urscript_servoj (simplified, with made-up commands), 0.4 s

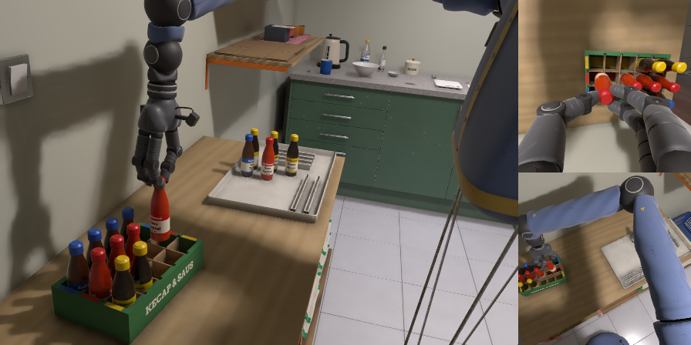R joints 96 16 -108 95 -69 5 84, 761 54 241, 0 8 -100, 9 99 8, 13, tips 0 -19 175, 15 18 178, -15 16 177. Torso joints 922. Base. Camera 288 879 663, 26 -88 -39, -95 -31 7
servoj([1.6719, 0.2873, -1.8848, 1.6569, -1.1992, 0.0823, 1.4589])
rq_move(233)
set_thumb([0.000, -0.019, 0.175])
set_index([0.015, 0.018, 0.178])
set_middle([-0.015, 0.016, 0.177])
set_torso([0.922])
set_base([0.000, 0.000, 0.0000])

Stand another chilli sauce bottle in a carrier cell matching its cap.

servoj([1.6662, 0.2357, -1.8755, 1.6089, -1.1972, 0.0865, 1.4512])
rq_move(254)
set_thumb([0.000, 0.007, 0.163])
set_index([0.015, -0.004, 0.168])
set_middle([-0.015, -0.003, 0.169])
set_base([0.000, 0.000, -0.0001])
